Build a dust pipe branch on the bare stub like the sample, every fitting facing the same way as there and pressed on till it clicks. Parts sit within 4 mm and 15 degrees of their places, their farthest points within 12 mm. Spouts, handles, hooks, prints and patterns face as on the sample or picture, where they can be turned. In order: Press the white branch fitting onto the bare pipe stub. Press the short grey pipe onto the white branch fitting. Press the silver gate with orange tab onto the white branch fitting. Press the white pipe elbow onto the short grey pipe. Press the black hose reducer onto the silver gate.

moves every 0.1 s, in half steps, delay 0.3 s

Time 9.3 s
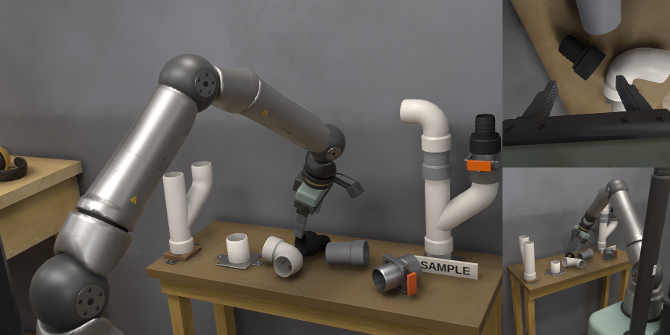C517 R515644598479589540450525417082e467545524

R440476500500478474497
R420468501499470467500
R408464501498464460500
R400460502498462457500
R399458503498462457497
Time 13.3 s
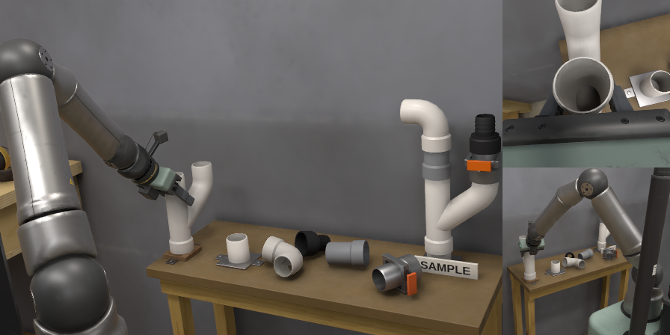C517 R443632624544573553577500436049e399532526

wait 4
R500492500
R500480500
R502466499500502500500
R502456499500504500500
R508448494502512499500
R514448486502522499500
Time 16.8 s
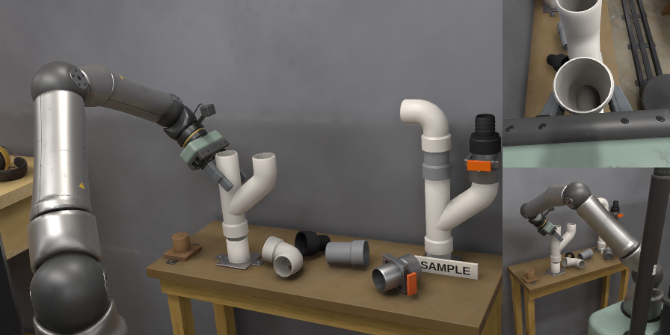C517 R479617599561570464450499414050e408545543

R500530500
R500530500
R502528499
R503526497
R506532498
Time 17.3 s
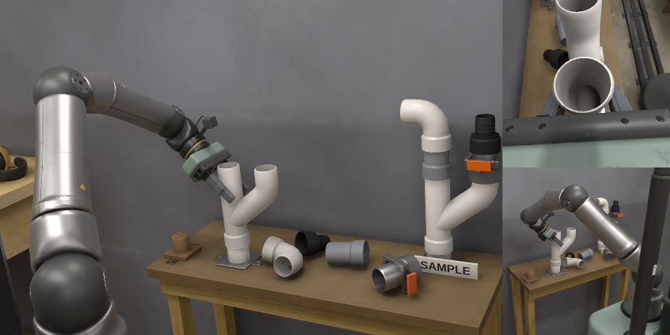C517 R479625599561570464450499414050e407548545

R506534498
R505532496
hold
hold
R506532498
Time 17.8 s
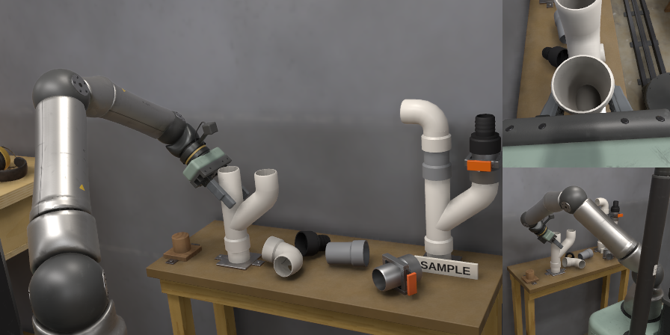C517 R479628599562570464450500414050e407549547

R507536496
R507538496
hold
hold
R505524496
R503514497500500500500
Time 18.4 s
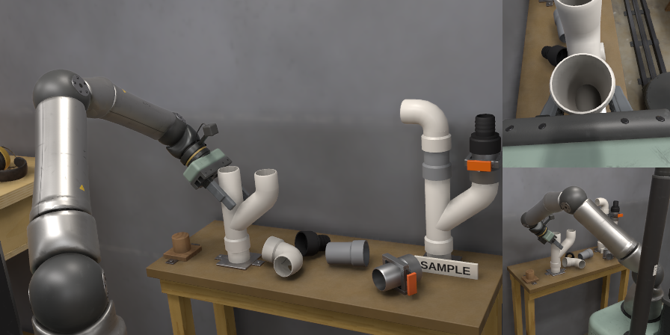C517 R479628599561571465450500413050e407549547

R502506499
R502498499
hold
hold
R502500499500500500524
hold
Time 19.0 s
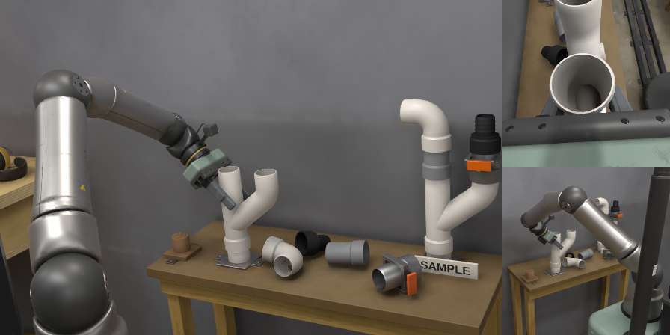C517 R479628599561571465450500413050e407549546

R502502499
hold
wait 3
R502494499
R502484499
R502468499
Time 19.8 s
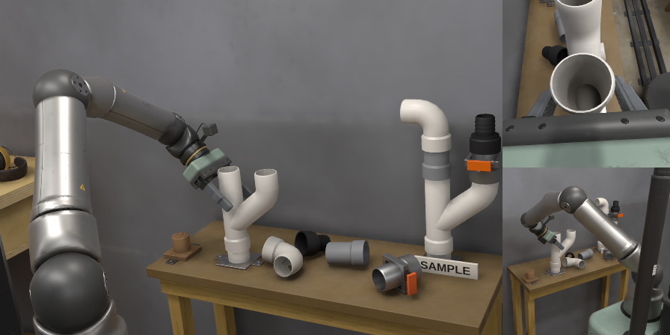C517 R479628599562570465450500413074e407549546

R502456499500498500500
R506446498497492503500
R513442494491486505500
R524446488485478507500
R530454486482468510500
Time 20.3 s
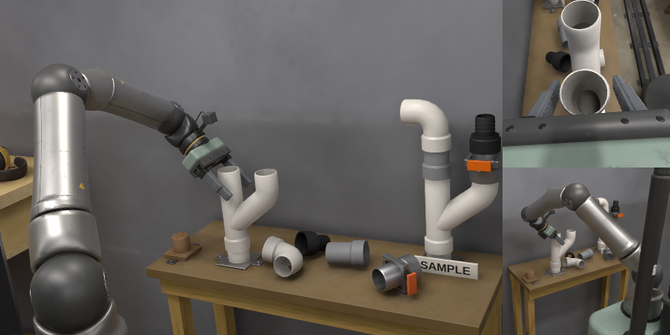C517 R479620599562570465451500413074e407546544

R537464482477460513500
R543470480473454514500
R546472480471452516500
R545472479471452516500
R545472479473452514500
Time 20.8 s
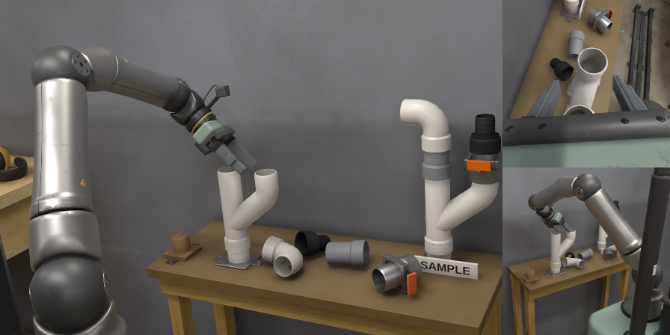C517 R487607595564571472480480404074e412537535

R542472478474450516500
R543472477473450517500
R543476480471452516500
R540484483471452516500
R537492482471452516500
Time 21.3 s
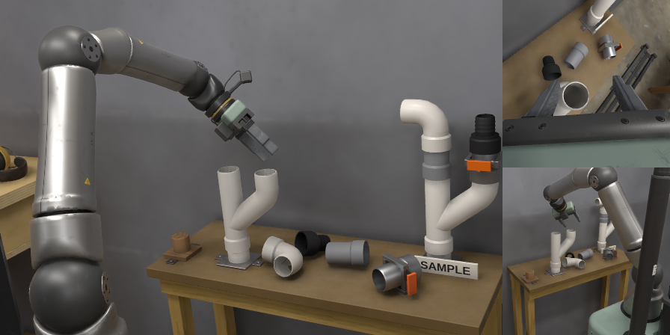C517 R500599589564575483529456415074e420529524

R534504485473452514500
R531516490473452514500
R528528493471450516500
R529536494471450516500
R528538493471452516500
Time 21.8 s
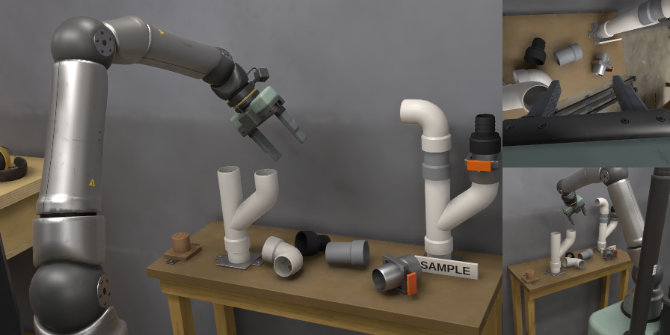C517 R510597585558581491568445452074e428525517

R529538494471452516500
R527542496474450516500
R527546496474450516500
R524548498473450514500
R523556502473450514500
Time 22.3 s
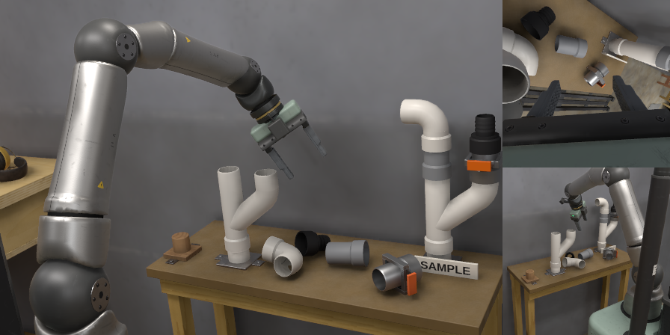C517 R518607583549587493587451505074e437527518

R519562505476450515500
R518568506476448515500
R515570509477448513500
R515574509477450513500
R515572506479452512500
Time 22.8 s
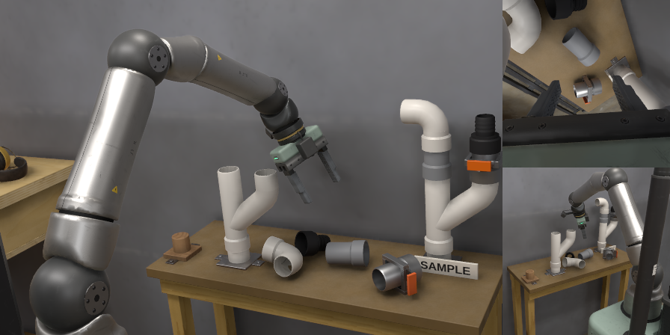C517 R525622583539592492578472556074e448533522

R515568506482456512500
R512558505485466510500
R510548502488476507500
R507532499494486505500
R506518501498492501500
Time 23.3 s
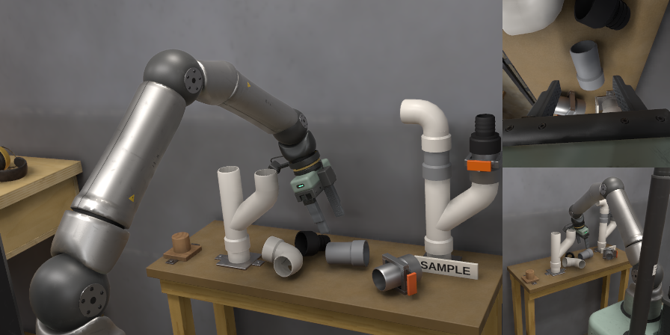C517 R529642585531594489546495588074e461543527

R503508500
hold
hold
R500500500
R500502500
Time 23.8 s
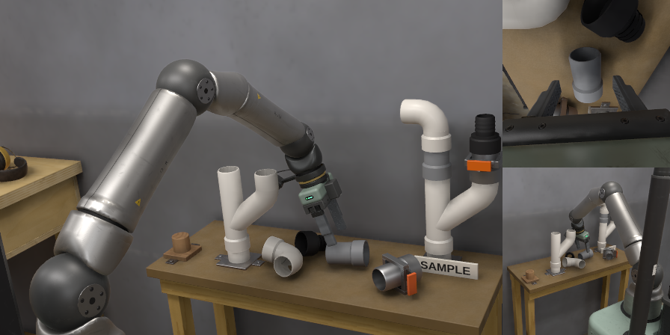C517 R530648585530595488537500593074e465548529

R502510499
R506520498
R510532497
R515542496
R513544494
R512538495
R507526496
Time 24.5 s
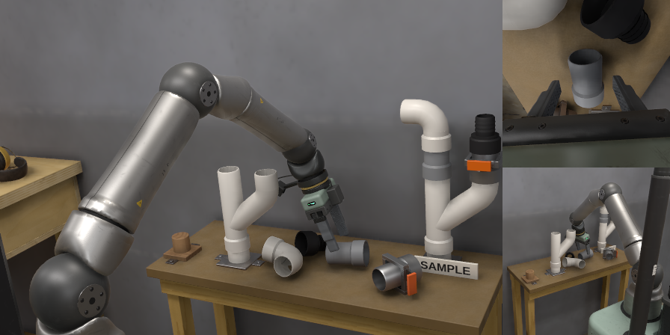C517 R532653585530595488537500593074e466550531

R504516499
hold
hold
R500500500500500500460
R500500500498500501460
